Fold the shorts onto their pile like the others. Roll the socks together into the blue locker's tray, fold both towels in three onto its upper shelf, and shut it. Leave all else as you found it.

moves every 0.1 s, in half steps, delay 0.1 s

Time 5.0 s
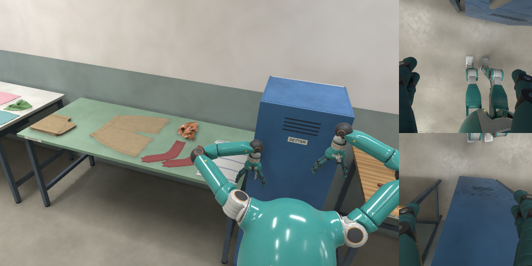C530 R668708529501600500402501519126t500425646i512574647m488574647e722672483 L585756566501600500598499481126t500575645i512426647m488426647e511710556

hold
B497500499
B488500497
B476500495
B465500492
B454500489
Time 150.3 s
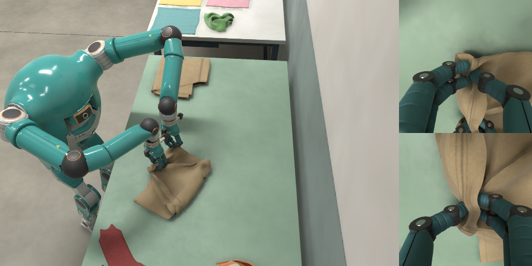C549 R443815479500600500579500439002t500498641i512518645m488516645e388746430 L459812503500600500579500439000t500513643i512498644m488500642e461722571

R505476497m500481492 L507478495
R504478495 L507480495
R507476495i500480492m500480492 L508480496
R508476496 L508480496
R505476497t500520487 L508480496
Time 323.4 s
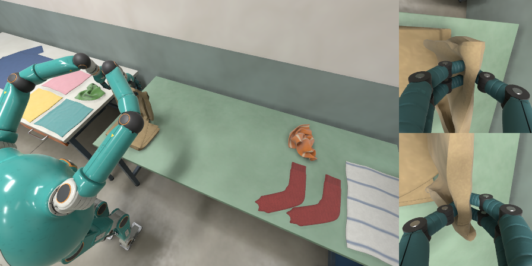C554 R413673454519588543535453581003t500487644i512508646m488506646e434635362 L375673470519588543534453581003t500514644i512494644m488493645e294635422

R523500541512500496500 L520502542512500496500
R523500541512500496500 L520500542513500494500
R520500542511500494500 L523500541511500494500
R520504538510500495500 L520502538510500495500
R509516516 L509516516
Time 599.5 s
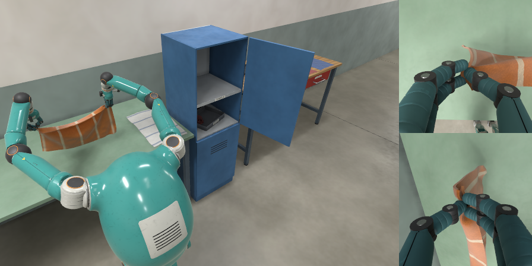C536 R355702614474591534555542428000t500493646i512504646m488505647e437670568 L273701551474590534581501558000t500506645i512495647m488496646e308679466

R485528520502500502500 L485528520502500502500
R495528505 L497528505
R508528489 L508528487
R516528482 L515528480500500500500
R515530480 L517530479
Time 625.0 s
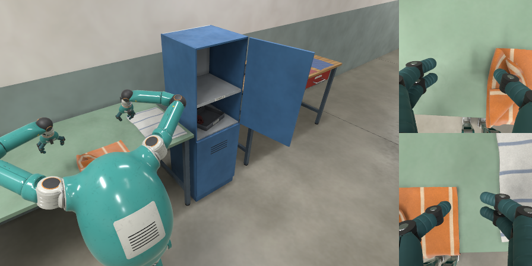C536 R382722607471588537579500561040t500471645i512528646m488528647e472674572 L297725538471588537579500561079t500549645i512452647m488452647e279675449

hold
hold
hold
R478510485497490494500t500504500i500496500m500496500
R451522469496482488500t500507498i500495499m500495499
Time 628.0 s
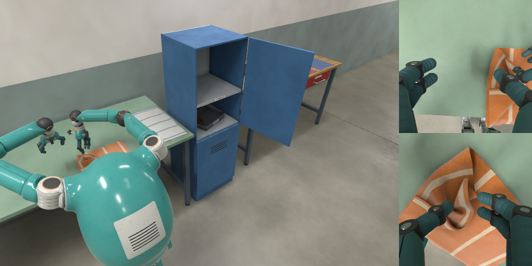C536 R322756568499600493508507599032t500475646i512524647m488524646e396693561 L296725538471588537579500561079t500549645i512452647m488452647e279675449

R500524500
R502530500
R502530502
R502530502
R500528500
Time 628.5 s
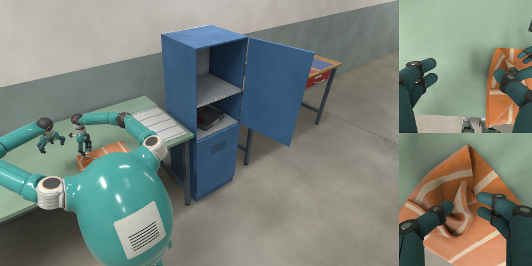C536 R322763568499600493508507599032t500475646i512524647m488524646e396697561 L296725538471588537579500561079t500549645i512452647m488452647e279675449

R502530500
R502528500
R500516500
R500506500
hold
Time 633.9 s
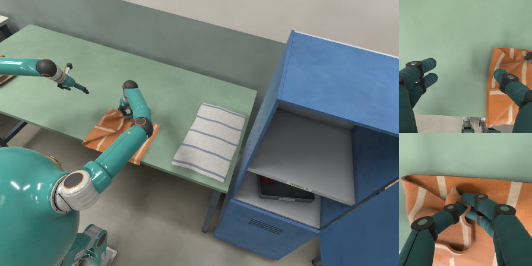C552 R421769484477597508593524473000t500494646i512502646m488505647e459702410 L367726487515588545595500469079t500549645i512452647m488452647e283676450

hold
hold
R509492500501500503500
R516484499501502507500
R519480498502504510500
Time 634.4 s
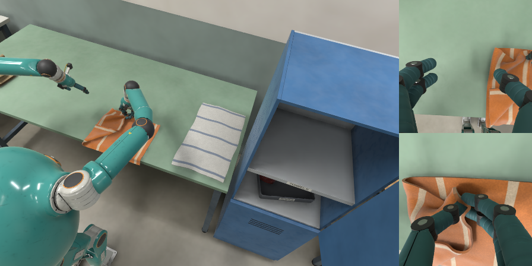C552 R422768484475596508592527472000t500494646i512502646m488505647e461702409 L367726487515588545595500469079t500549645i512452647m488452647e283676450

R519482498502504510500
R519482498502502510500
R518482500503502508500
R515480501503502508500
R512478499502502510500
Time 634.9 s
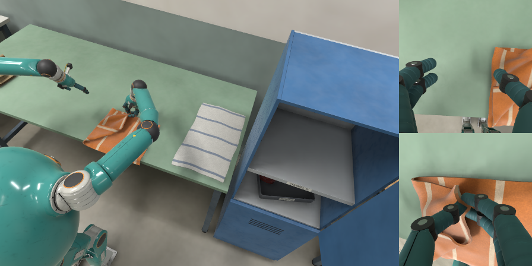C552 R427762484466593511589536470000t500494645i512502646m488505646e466701405 L367726487515588545595500469079t500549645i512452647m488452647e283676450

R512476499504500511500
R510478498505500509500
R512478499503500508500
R509478500503500508500
hold
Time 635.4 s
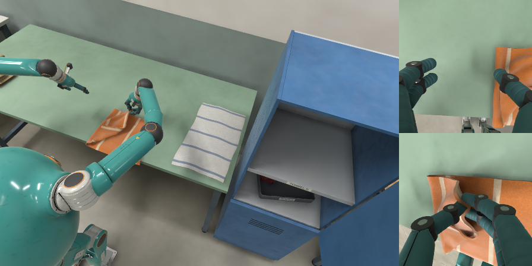C552 R430756483459590514585544472000t500494645i512502647m488505646e470700402 L367726487515588545595500469079t500549645i512452647m488452647e283676450

R503496499
hold
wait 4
R496512498500500504500
R493524496503500508500
R493530496505500509500
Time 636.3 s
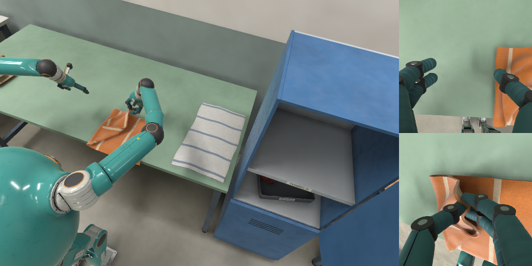C552 R429758483457589514584545472000t500494645i512502647m488505646e471702402 L367726487515588545595500469079t500549645i512452647m488452647e283676450

R493528496503500508500
R490526497501500507500
R489524499502500505500
R491522500
R491524500501500503500
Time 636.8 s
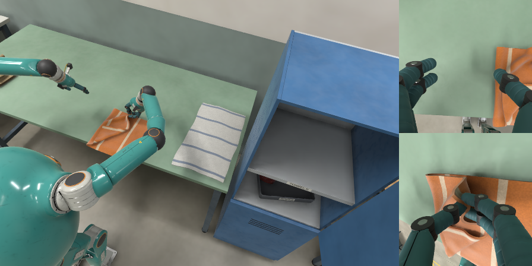C552 R426765482451586516581551473000t500494645i512502647m488505646e472707400 L367726487515588545595500469079t500549645i512452647m488452647e283676450

R491524500
R493522501501500503500
R496514500501500503500
hold
hold
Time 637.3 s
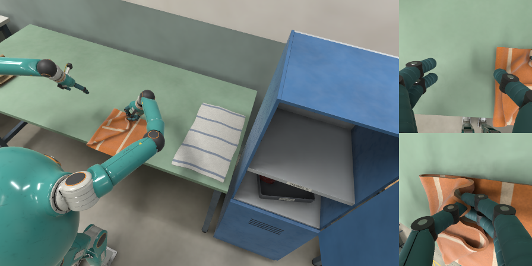C552 R425770482450585517580553473000t500494645i512502647m488505646e471710400 L367726487515588545595500469079t500549645i512452647m488452647e283676450

L509512487497514505500t500496500i500504500m500504500
L518522473494528513500t500488500i500512500m500512500
L522526469492532516500i500512500m500512500
L524526469492532516500t500490500i500512500m500512500
L523528467493532514500t500489500i500512500m500512500
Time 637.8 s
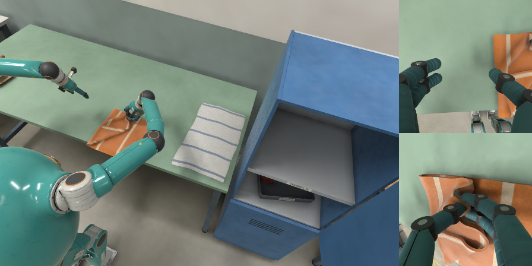C552 R425770482450585517580553473000t500494645i512502647m488505646e471710400 L371731480514592537585508448056t500537645i512464647m488464647e288678452

L522526469493532514500t500489500i500511500m500511500
L522526469491534513500t500492499i500506499m500506499
L524526469491534513500t500498500i500503500m500503500
L525526468493532514500t500494499i500505499m500505499
L523526467493532514500t500484495i500513497m500513497
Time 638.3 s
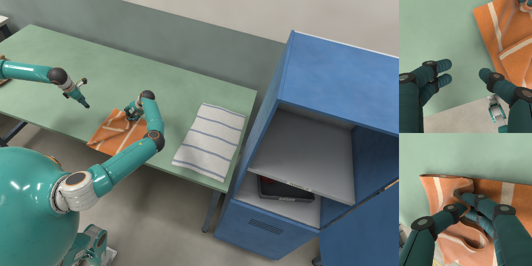C552 R425770482450585517580553473000t500494645i512502647m488505646e471710400 L377738472512596527566513426037t500528645i512474646m488473646e295680454

L522524469493532514500t500496499i500503499m500503499
L521524470493532514500t500504501i500497501m500497501
L522524478492534512500t500509503m500494502
L523522485492534507500
L523520489493534505500
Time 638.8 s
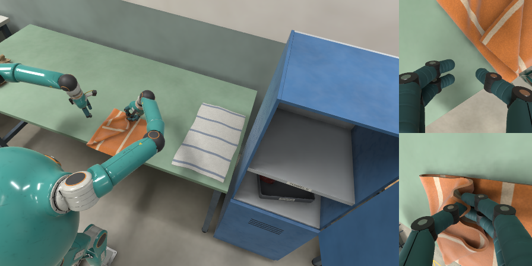C552 R425770482450585517580553473000t500494645i512502647m488505646e471710400 L383745464507598517535513407033t500526645i512476646m488476646e304684456

L522518491493534505500e526506502
L522518491492534507500
L523516489493534505500
L523518489493534505500
L522518491493534505500
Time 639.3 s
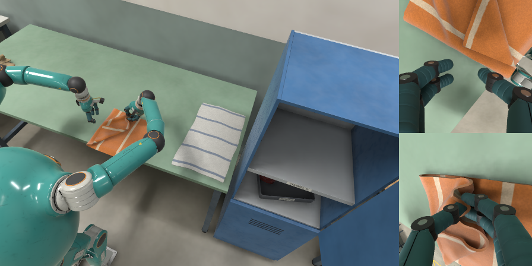C552 R425770482450585517580553473000t500494645i512502647m488505646e471710400 L390750461505600508503508400034t500526645i512475646m488475646e311687457

L523520489493534505500
L523520489493534505500
L521518488493534505500
L521518490493532505500
L513512495496520504500
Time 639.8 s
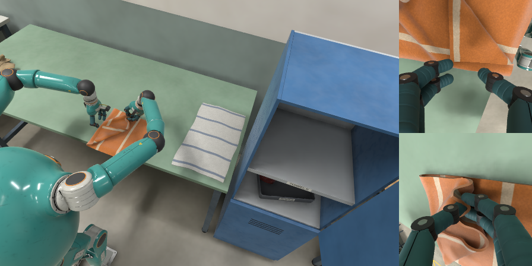C552 R425770482450585517580553473000t500494645i512502647m488505646e471710400 L396756458501600500471500404034t500526645i512475646m488475646e320691456

hold
L500498500
hold
L502502501500498500500
L509520509497490501500
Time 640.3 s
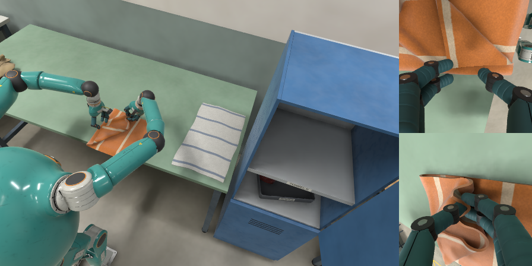C552 R425770482450585517580553473000t500494645i512502647m488505646e471710400 L396756458500600500469500405034t500526645i512475646m488475646e321691456

L517540520495480502500
L522550524493474501500
L520548523495476502500
L512534512497486501500
L504520504
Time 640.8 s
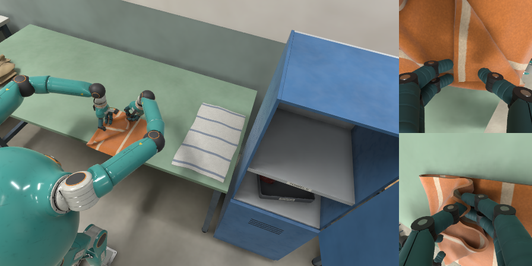C552 R425770482450585517580553473000t500494645i512502647m488505646e471710400 L401767463499600494487494401034t500526645i512475646m488475646e327699455

L500514500
L500512500
L500508500
hold
hold
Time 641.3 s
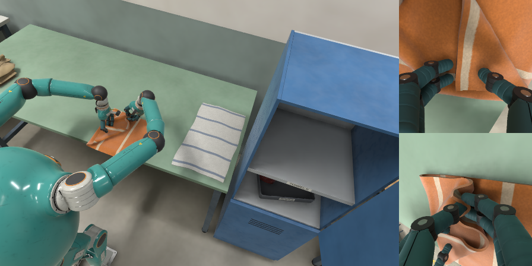C552 R425770482450585517580553473000t500494645i512502647m488505646e471710400 L401770463499600495487494401034t500526645i512475646m488475646e328700455

L499500497t500496500i500504500m500504500
L500500496498500499500t500495500m500505500
L500500496t500495500i500505500
L500500496497500501500t500495500i500505500m500505500
L499500493t500495500i500505500m500505500
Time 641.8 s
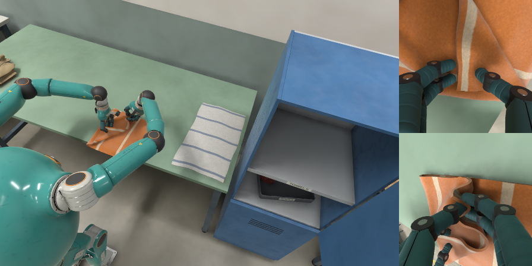C552 R425770482450585517580553473000t500494645i512502647m488505646e471710400 L401770462499600493487493401022t500520645i512481647m488481647e327700455

L499500493t500495500i500505500m500505500
L498500495498500499500t500495500i500505500m500505500
L498500495497500501500t500495500i500505500m500505500
L498500495497500501500t500495500i500505500m500505500
L501500494t500495500i500505500m500505500
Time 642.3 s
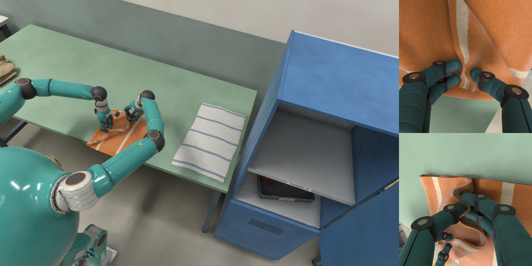C552 R425770482450585517580553473000t500494645i512502647m488505646e471710400 L400769460499600491487491401009t500513646i512487647m488487647e327700455

L499500493t500495500i500505500m500506500
L499500493497500501500t500494500i500505500m500506500
Lt500494500i500505500m500507500
L499502497t500493499i500506499m500507499
L499502497498500499500t500497498i500507499m500508498
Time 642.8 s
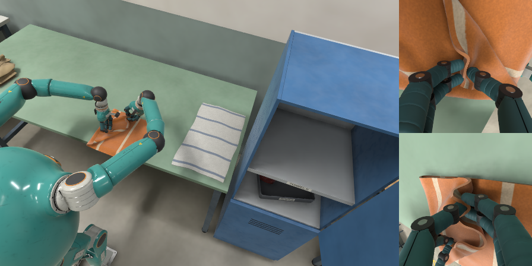C552 R425770482450585517580553473000t500494645i512502647m488505646e471710400 L400769459499600490487490401002t500510647i512491648m488491648e327700455

Li500508499m500504498
Lt500497498
Lt500495498i500503498m500504498
Lt500484493i500511494m500513495
Lt500474486i500519489m500521490
Lt500467480i500525486m500526486
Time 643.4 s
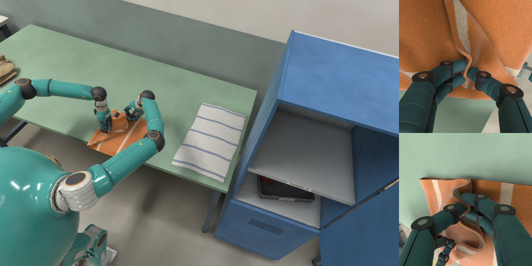C552 R425770482450585517580553473000t500494645i512502647m488505646e471710400 L400769459499599490487489401000t500510646i512494647m488494647e327701455

Lt500468480
hold
L500494500
L500488500
L502484501
L500482500
L498478495
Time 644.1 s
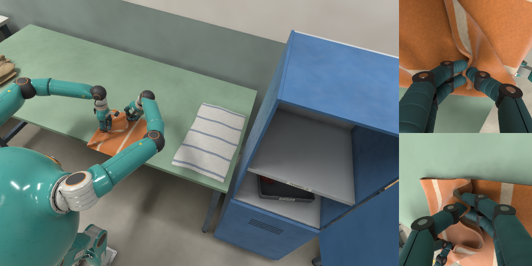C552 R425770482450585517580553473000t500494645i512502647m488505646e471710400 L400766459499599490487490401000t500510646i512494647m488494647e326699455

L496474489
L497470487
L497472487
L497482492
hold
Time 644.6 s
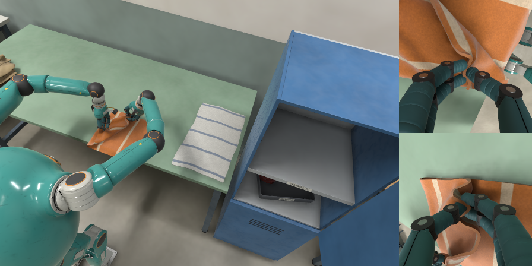C552 R425769482450585517580553473000t500494645i512502647m488505646e471710400 L399760456499599490487490401000t500510646i512494647m488494647e325695456

hold
hold
R492488503499500497500 L494494495502484501500
R484476505498500495500 L488488488505470503500
R479472507498500495500 L486486484506464501500e483478503
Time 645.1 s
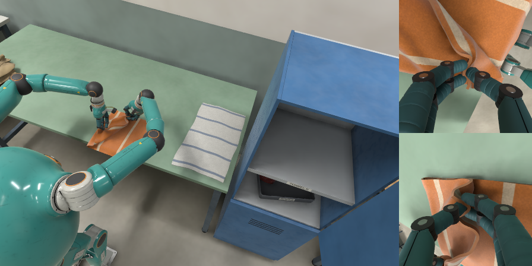C552 R423767483451586516581551473000t500494645i512502647m488505646e470709401 L398758455499600491498491400000t500509646i512495647m488494647e323694456

R479472505498500495500 L486488484506464501500
R481474506498500495500 L485488486505464503500
R483472507498500495500 L486486484504464502500
R483474507497500496500 L486486484504466500500
R481472506497500496500 L486486484506466501500
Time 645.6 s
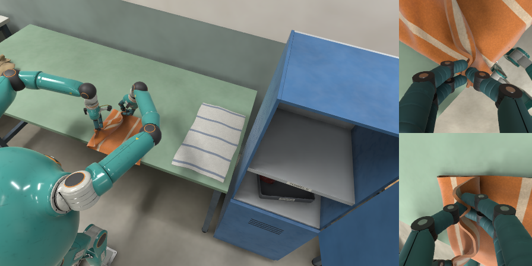C552 R418760485455588515584547472000t500494645i512503647m488505646e467704405 L394755450501600496532496405000t500509646i512495647m488496647e319689456

R479472505498500495500 L485488486505464503500
R480472508498500495500 L485488486504464502500
R475478510498500495500 L483486489502466501500
R469482509497500492500 L480486495502468501500
R466480510497500492500 L477486497500468500500
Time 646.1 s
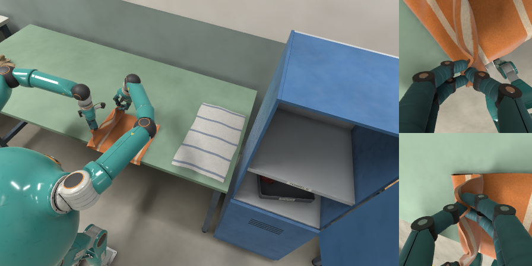C552 R411753487461591513587541471000t500494645i512503647m488505646e461699409 L389751447500600500563500422000t500508646i512495647m488498646e315685456

R466480510498500495500 L476486499500468500500
R468482511498500495500 L479486498500468500500
R468482511497500492500 L479486498500468500500e481482497
R465480512497500492500 L479486498499468502500
R465482512497500492500 L477486497499468502500
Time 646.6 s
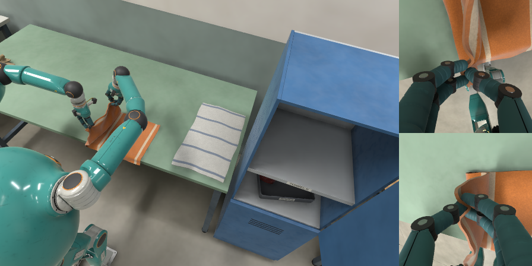C552 R403748490466594511589535471000t500494645i512503646m488505646e450694414 L383747447500600500582500443000t500508646i512495646m488498646e309682456

R468482511499502493500 L479486498500468500500
R468482511498502495500 L478488500500470500500
R469486509498500495500 L479492501500476500500
R471490510498498495500 L479494501500484500500
R473492509498500495500 L481496502500488500500
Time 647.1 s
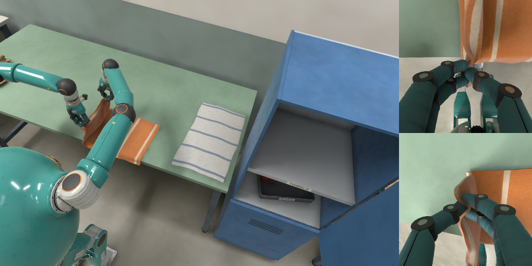C552 R394744493472596509591529470000t500494645i512503646m488505646e439691418 L377744447500600500594500465000t500508645i512495646m488499645e302679455

R473492509 L483498503500490500500
R484496505499500497500 L488500501500494500500
hold
hold
L502500501
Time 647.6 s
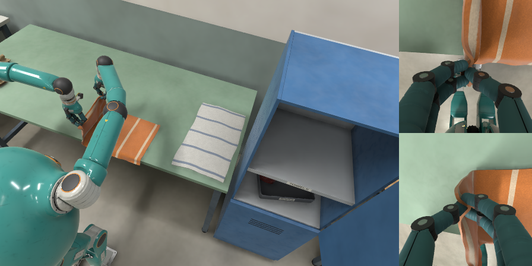C552 R391743494474596509591528470000t500494645i512503646m488505646e432690419 L375744447500600500595500469000t500508645i512495646m488499645e300679455

hold
hold
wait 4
R516504495501500503500 L514504494501500503500
R532510489503500508500 L529508490502500505500
R542512487504502511500 L537510487504500506500
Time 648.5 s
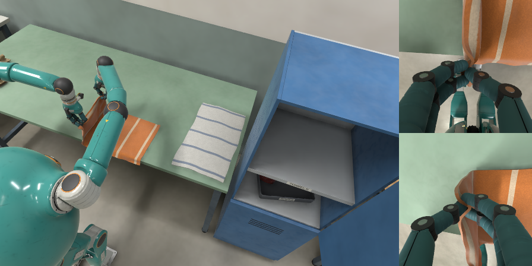C552 R393743493473596509591529470000t500494645i512503646m488505646e439691418 L377745446499600500595501468000t500508645i512495646m488499645e304679455

R539510488502500510500 L536510486502500505500
R535510488503500508500 L533510487502500505500
R533512487503500508500 L532510489502500505500
R535516488503500508500 L531512491502500505500
R531520491503500508500 L529518492502500505500e543500494
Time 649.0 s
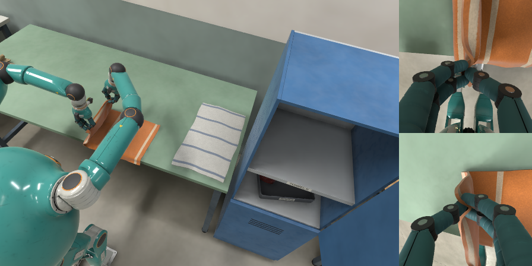C552 R403747490464593512588538471000t500494645i512503646m488505646e453695413 L386748443494600502595507468000t500508645i512495646m488499645e317681455

R527522491501500507500 L524520492504500506500
R525522490502500505500 L524518492504500506500
R527522491504500506500 L524520492501500507500
R527522491503500508500 L524520492501500507500
R526522493501500507500 L525520490504500506500
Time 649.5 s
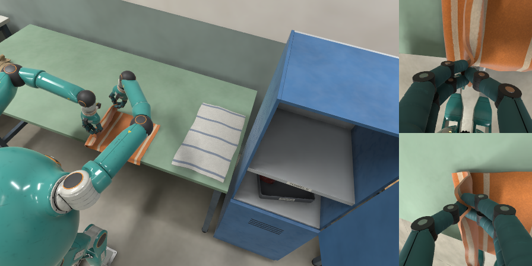C552 R410753487459590514585544472000t500494645i512502647m488505646e461700409 L393753441487599504594514468000t500508645i512495646m488499645e329682453

R526524493502500505500 L524522492504500506500
R523528494502500505500e519514485 L521526493502500505500
R521536493502500505500e518516486 L519532494502500505500
R519540494502500505500 L516536495502500505500
R518542495502500505500 L516536495502500505500
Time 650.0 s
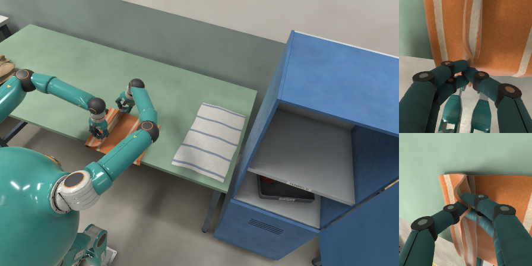C552 R416761485454587515583549473000t500494645i512502647m488505646e466705405 L399760439481598506593520469000t500508645i512495646m488499645e338687451

R518536495504500506500 L518532495502500505500
R516534495502500505500 L516532495502500505500
R511524496500500504500 L509520495
hold
R500500500 L499500502
